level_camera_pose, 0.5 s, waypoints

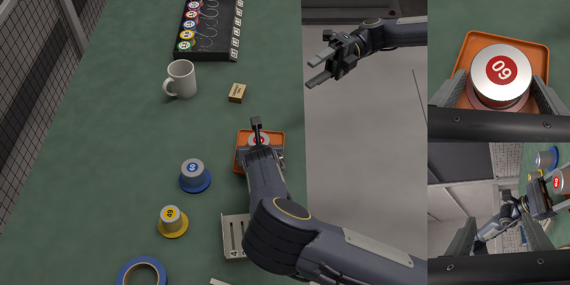R 184 733 795, -80 1 -60, 0 100 1, 60. L 47 915 706, 2 69 72, 100 0 -2, 85. Camera 938, -6 78 63, 100 8 0
R546683449420501440500600501060 L512729426502569572600500498085

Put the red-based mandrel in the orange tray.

L512729426502570572600500498097
